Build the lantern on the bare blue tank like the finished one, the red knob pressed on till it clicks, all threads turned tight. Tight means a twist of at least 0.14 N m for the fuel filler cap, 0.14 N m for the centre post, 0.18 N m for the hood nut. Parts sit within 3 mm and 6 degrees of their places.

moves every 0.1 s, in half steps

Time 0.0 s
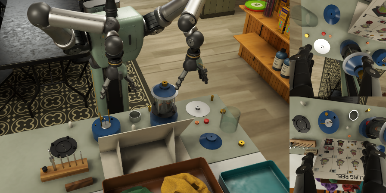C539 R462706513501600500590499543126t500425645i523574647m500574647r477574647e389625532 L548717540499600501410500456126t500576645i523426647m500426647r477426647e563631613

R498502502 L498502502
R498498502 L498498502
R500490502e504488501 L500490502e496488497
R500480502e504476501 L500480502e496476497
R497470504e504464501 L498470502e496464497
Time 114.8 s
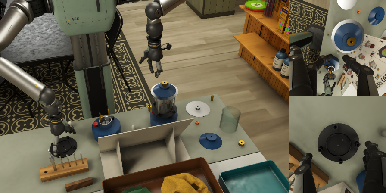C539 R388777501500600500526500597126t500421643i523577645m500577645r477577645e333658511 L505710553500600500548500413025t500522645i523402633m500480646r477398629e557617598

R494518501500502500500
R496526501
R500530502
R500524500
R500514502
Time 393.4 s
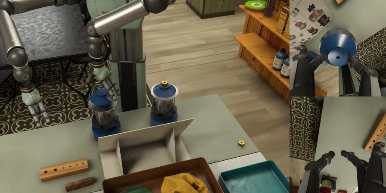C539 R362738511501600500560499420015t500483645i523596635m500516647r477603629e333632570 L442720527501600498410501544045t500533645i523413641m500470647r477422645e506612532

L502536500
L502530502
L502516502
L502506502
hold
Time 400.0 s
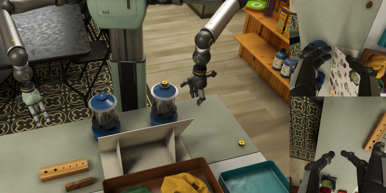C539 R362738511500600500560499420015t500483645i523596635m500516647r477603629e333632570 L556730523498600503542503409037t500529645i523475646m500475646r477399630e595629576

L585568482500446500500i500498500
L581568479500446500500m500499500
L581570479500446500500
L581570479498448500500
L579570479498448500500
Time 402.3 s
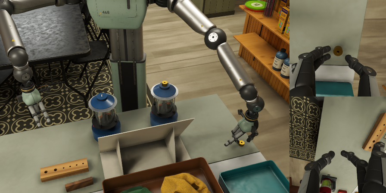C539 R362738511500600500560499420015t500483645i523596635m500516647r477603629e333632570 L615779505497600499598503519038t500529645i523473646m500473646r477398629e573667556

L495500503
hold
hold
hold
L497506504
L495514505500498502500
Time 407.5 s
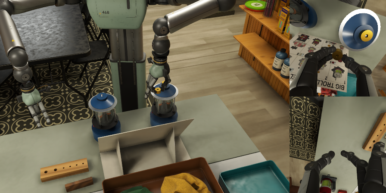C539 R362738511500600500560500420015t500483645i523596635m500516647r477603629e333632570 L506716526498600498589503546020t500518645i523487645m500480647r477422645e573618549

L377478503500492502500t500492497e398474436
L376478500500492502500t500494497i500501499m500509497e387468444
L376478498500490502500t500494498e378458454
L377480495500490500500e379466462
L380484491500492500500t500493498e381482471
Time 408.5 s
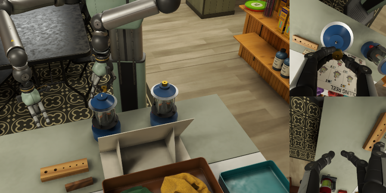C539 R361738511501600500560499420015t500483645i523596635m500516647r477603629e333632570 L446711522497600498581503559020t500518645i523486645m500480647r477422645e516612531

L494528501i500504499m500511496
L502518502t500491497
L504510501t500492497i500502499m500510496
Lt500493498i500501500m500509497
L502502502
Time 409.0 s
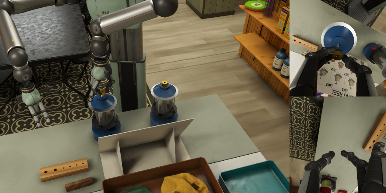C539 R362738511501600500560499420015t500483645i523596635m500516647r477603629e333632570 L445715522497600498581504559020t500518645i523487645m500481646r477422645e514615531

hold
hold
hold
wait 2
L506502503
hold
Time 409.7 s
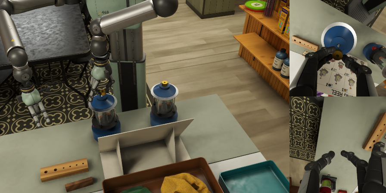C539 R362738511501600500560499420015t500483645i523596635m500516647r477603629e333632570 L445715522497600498581504559020t500518645i523486646m500480647r477422645e515615531

L506502503
hold
hold
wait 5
L497502507502498500500
L491504515504498503500
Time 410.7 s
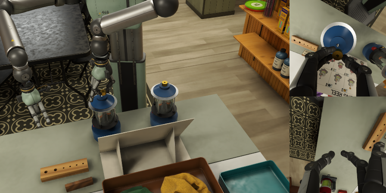C539 R362738511501600500560499420015t500483645i523596635m500516647r477603629e333632570 L445715522497600498580504559020t500518645i523486646m500480647r477422645e515615530

L489508516504500503500
L491508515504500503500
L496502509
L501496504
hold
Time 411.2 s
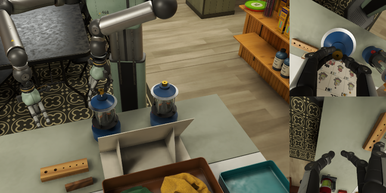C539 R362738511501600500560499420015t500483645i523596635m500516647r477603629e333632570 L443716525495600501580503560020t500518645i523486646m500480647r477422645e514617530

hold
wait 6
L502504502
L502508502
L502512502
L504512503
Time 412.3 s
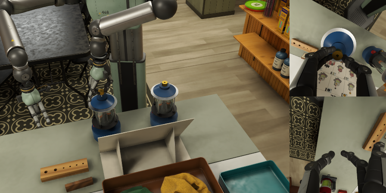C539 R362738511501600500560499420015t500483645i523596635m500516647r477603629e333632570 L442717525495600501580503560020t500518645i523486646m500480647r477422645e514617530

L504512503
L502512502500498502500
L502512502
L504510501
L502508500
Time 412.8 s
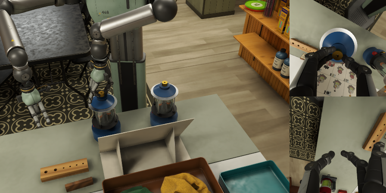C539 R362738511501600500560499420015t500483645i523596635m500516647r477603629e333632570 L443720525495600501580504560020t500519645i523486646m500480647r477422645e514619530

L502506502
L502500502t500491497i500503498m500510497
hold
hold
hold
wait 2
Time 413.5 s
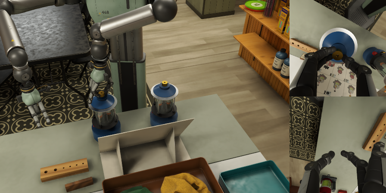C539 R362738511501600500560499420015t500483645i523596635m500516647r477603629e333632570 L443720525495600501580504560020t500519645i523487645m500481646r477422645e514619530

L500502500498548500500
L496502497498598500500
L494502497500618498500e472466509
L494502499500616498500t500490496i500504499m500511497
L494502501500618500500t500488495m500512496e465462514
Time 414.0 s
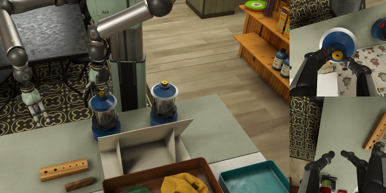C539 R362738511501600500560499420015t500483645i523596635m500516647r477603629e333632570 L441720524497600504600503497020t500518645i523487645m500481646r477422645e509614531

L493502503500618500500i500505498
L495502505498618500500m500512496
L495502507500618500500e460464519
L497502507500618500500e459462523
L498502510500618500500e461462525
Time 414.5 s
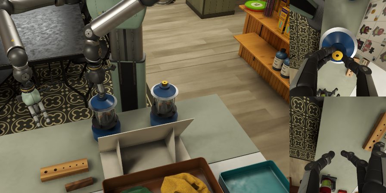C539 R362738511501600500560499420015t500483645i523596635m500516647r477603629e333632570 L439720525502600505533504406019t500518645i523487645m500481646r477422645e498605536

L500502510500616500500e470472519
L500502510500616500500e479484512
L502502511500618500500e489494506
L504502511500618500500e498498502
L506502511500618500500e497492504
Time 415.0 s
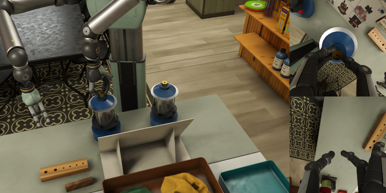C539 R362738511501600500560499420015t500483645i523596635m500516647r477603629e333632570 L439720527505600501432504427019t500518645i523487645m500481646r477422645e494601539

L506502509500618500500e504492503
L509502508500618500500e503486507
L511502508500616502500e510490502
L511502506500616500500e509486504
L511504504500618500500e502478511
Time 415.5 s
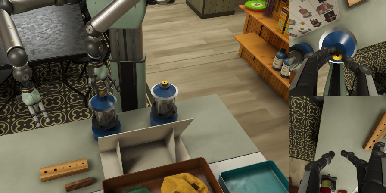C539 R362738511501600500560499420015t500483645i523596635m500516647r477603629e333632570 L441720528503600496404504527019t500518644i523487645m500481646r477422645e495598540

L512504502500618500500e495470517
L510502502500608500500t500491497i500504499m500510497
L507502503500568500500t500497499i500501500m500503499
L506504503500516500500t500501500i500499500m500499500e512508492
L501504506500454500500e518530479
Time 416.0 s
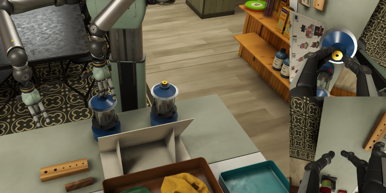C539 R361738511501600500560499420015t500483645i523596635m500516647r477603629e333632570 L442720528499600494446504584021t500518644i523485645m500479647r477422645e495594542

L497502506500406500500t500501500
L493502505500384500500t500502500i500499500m500500499
L493502505500378500500t500504500i500497500m500498500
L491502502500380500500t500506500i500495500m500496500
L492500498498382500500t500504500
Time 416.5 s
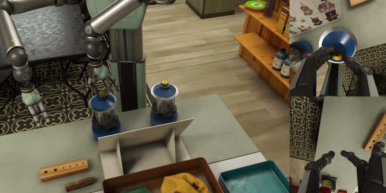C539 R362738511501600500560499420015t500483645i523596635m500516647r477603629e333632570 L440720528505600497400505500027t500522645i523482645m500477646r477422645e497604537

L494500497498380500500i500497499m500499500e498530489
L495502495498380500500i500498500m500501500r500497499
L495502493498382500500t500501500i500498501r500488493
L499502494498380500500i500498501m500501500r500486492e506526491
L502500492498380500500t500501500i500498501r500486492
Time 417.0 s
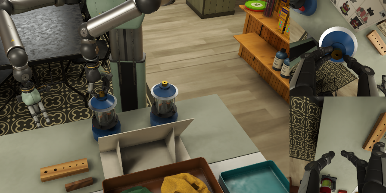C539 R362738511501600500560499420015t500483645i523596635m500516647r477603629e333632570 L439720527507600502456505410030t500524645i523478646m500476647r477414641e498613533

L503500493496382499500i500498501r500489493
L505502495496382499500r500491494e516526491
L507502495496382499500r500491493
L507500495498380500500e520514494
L509500498498382500500e519496498
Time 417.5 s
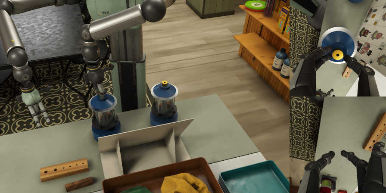C539 R362738511501600500560499420015t500483645i523596635m500516647r477603629e333632570 L439720525504600505560502420031t500525645i523477647m500476647r477399631e504620531

L510500500496380499500e517502497
L510502502494382499500e522520494
L509502504496382499500e523516494
L511502504496386501500t500499500i500501500m500501500e515500499
L509500506494388501500t500496500i500505500m500505500e513502498
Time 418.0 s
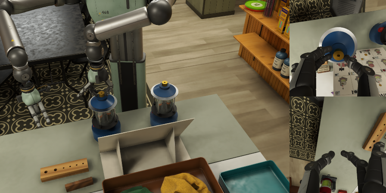C539 R362738511501600500560499420015t500483645i523596635m500516647r477603629e333632570 L441720524500600503600499507031t500525645i523477647m500476647r477398629e509622530

L507500507496390499500e509510498
L505502507498424500500t500496500i500505500m500505500e500502500
L503502505498470500500t500501500i500505500m500505500
Lt500498500i500501500m500501500
L502502502500504500500t500495499i500503499m500504499r500503503
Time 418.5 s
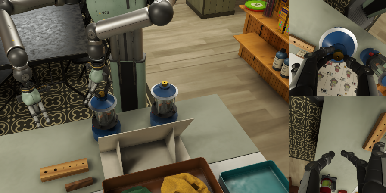C539 R362738511501600500560499420015t500483645i523596635m500516647r477603629e333632570 L442720525500600500575500566024t500523645i523483647m500481647r477398629e510623529

L502502500500542500500t500490497i500504498m500506498r500506505
L500502500500588500500i500505498
L496502499500612500500t500489496i500506498m500509497r500506505e484466507
L493502503500618500500t500490497i500505499m500510497r500506505
L493500505498620500500t500489496i500505498m500511496r500506505
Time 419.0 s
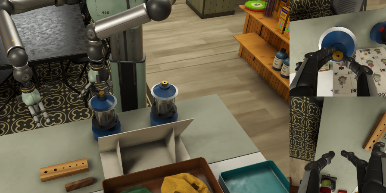C539 R362738511501600500560499420015t500483645i523596635m500516647r477603629e333632570 L441720524500600500600500497020t500519644i523487645m500482647r477404635e508618530

L495500505498620500500m500511496r500506504e480466510
L497502507500620500500t500488496i500505498m500511496r500504503
L498502508500618500500r500503502
L500502510500618500500r500504502e479464514
L500502510500620498500r500501501e474460517
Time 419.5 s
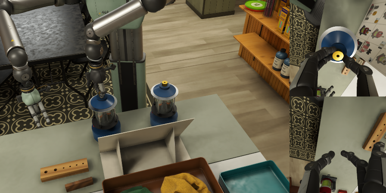C539 R362738511501600500560499420015t500483645i523596635m500516647r477603629e333632570 L439720525500600500542500409019t500519644i523488645m500482646r477412640e503609533

L502502511498620498500r500502501e476462518
L504502511500620500500r500503502e481464517
L506502509500618500500r500502501e482464519
L506502509500620500500e480466521
L509502508500618500500e480466521
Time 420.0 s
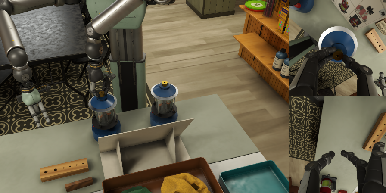C539 R361738511501600500560499420015t500483645i523596635m500516647r477603629e333632570 L439720527500600500446500416019t500519644i523488645m500482646r477415642e497600538

L509502506500618500500r500502501e480466521
L511502506500618500500e479470522
L509502504500616500500e491482513
L510504502500614500500e502496502
L510504502500614500500r500502501e499492504
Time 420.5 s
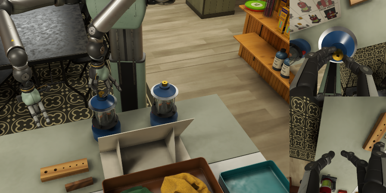C539 R361738511501600500560499420015t500483645i523596635m500516647r477603629e333632570 L441720528500600500402500519019t500519644i523488645m500482646r477416643e494594542

L510502500500614500500e499494504
L508502500500614500500e500496502
L506502499500590500500t500494498i500502499m500506498e509504496
L504502501500542500500t500501500i500501500m500501500r500499500
Li500499500m500499500e510508492
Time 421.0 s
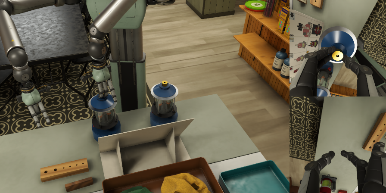C539 R362738511501600500560499420015t500483645i523596635m500516647r477603629e333632570 L442720527500600500447500585020t500519644i523487645m500481646r477417643e495594542

Lt500501500
Lt500501500i500499500m500499500
Lt500501500i500499500
Lt500505500i500496500m500496500r500500499
Li500495500m500496500
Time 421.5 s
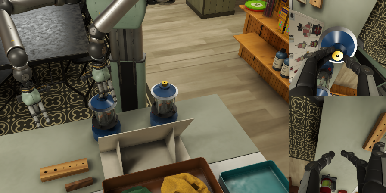C539 R362738511501600500560499420015t500483645i523596635m500516647r477603629e333632570 L442720527500600500447500585026t500522644i523484645m500478647r477417643e495595541

Lt500503500r500500499
Li500497500m500499500r500497498
L499502504500474502500i500496501r500489494e517518487
L497502506500428502500r500487492e529536475
L497500504500394500500t500501500i500497501r500487491
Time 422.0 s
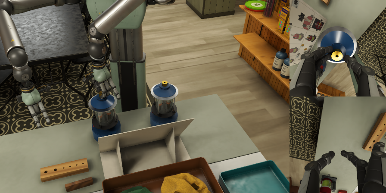C539 R362738511501600500560499420015t500483645i523596635m500516647r477603629e333632570 L442721528500600500421500562031t500524645i523478646m500476647r477406637e499599538

L497500504500382500500i500498501r500491493
L495500503500380500500r500493494
L494500501500380500500
L494500499500380500500i500499500r500497497
L496502499500382500500
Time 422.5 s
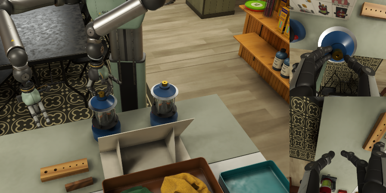C539 R362738511501600500560499420015t500483645i523596635m500516647r477603629e333632570 L440720528500600501410500457031t500525645i523477647m500476647r477399630e503609533

L496502497500380502500e508528491
L498502498500382500500
L499500496500382500500e503518494
L499500496500382500500
L501500496500380500500
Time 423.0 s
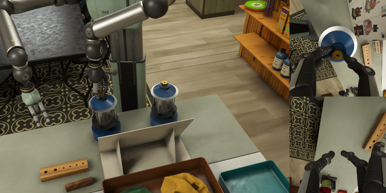C539 R362738511501600500560499420015t500483645i523596635m500516647r477603629e333632570 L439720526500600500499500400031t500525645i523476647m500476647r477398629e505616531

L505502495500380500500e509526494
L507502495500382502500e507512497
L507502497500382502500e502498500
L506502499500382500500e502496500
L508500500500380500500e502498500
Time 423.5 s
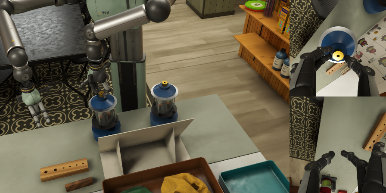C539 R362738511501600500560499420015t500483645i523596635m500516647r477603629e333632570 L440721525500600500583500445031t500525645i523476647m500476647r477398629e507620530

L510500502500380500500e508496500
L510500502500382502500e511506498
L510502502500382502500t500497500i500503500m500504500e509510498
L509502506502382502500t500496500i500505500m500505500e504494501
L507502505502408500500m500505500e500488502
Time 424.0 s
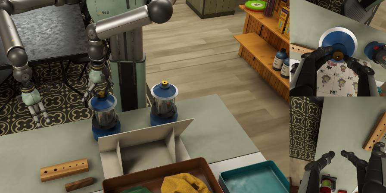C539 R362738511501600500560499420015t500483645i523596635m500516647r477603629e333632570 L442720525500600500582500557026t500523645i523479647m500480647r477398629e510621530

L503500505500456500500t500496500i500505500m500505500
Lt500496500i500505500m500505500
Lt500499500i500501500m500502500
L502502502500528500500t500496499i500502499m500504499r500503503
L500502500500574500500t500493497i500503498m500506497r500506505
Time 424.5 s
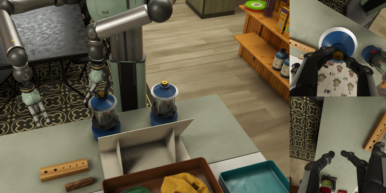C539 R362738511501600500560499420015t500483645i523596635m500516647r477603629e333632570 L442720525500600500584500554023t500521645i523483646m500481647r477398630e509620530

L496502499500608500500e484470507
L496502501500618500500t500493497i500503498m500507497r500506505
L495502505500620500500t500493498i500503499m500508498r500506505
L495500505498620500500t500492497i500504499m500509497r500507505
L497500507498620500500t500491497i500504499m500510497r500507505
